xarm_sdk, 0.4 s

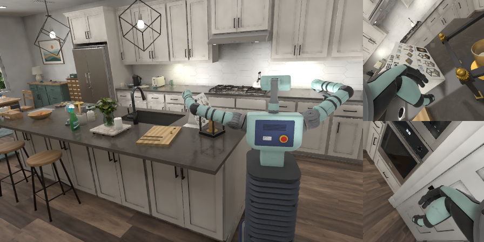R 494 -459 252, 0 0 -100, -5 -100 0, 26, tips 13 19 105, 20 59 106, 6 58 105. L 479 628 200, 0 0 -100, -100 9 0, 28, tips 13 -19 104, 20 -60 105, 6 -59 105. Base. Camera -1515 196 786, 92 25 -31, 24 -97 -6
right.set_servo_cartesian([493.6, -459.2, 252.1, 180.0, -0.2, -2.9])
right.set_gripper_position(279)
right.move_thumb(12.6, 19.5, 104.7)
right.move_index(20.1, 58.6, 105.6)
right.move_middle(5.6, 58.4, 105.3)
left.set_servo_cartesian([478.6, 627.7, 200.0, -179.9, -0.2, -95.4])
left.set_gripper_position(290)
left.move_thumb(12.9, -19.4, 104.2)
left.move_index(20.3, -59.9, 105.1)
left.move_middle(5.5, -59.1, 105.3)
base.move(0.0, 0.0, 0.0)

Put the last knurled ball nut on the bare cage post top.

right.set_servo_cartesian([493.6, -459.0, 252.3, 179.9, -0.2, -2.9])
right.set_gripper_position(281)
right.move_thumb(12.4, 18.7, 104.3)
right.move_middle(5.6, 58.6, 105.4)
left.set_servo_cartesian([439.3, 695.5, 169.1, -180.2, 0.0, -78.3])
left.set_gripper_position(292)
left.move_thumb(12.7, -19.9, 104.2)
left.move_index(20.3, -60.0, 105.1)
left.move_middle(5.5, -59.6, 105.3)
base.move(0.0, 0.1, 0.0)
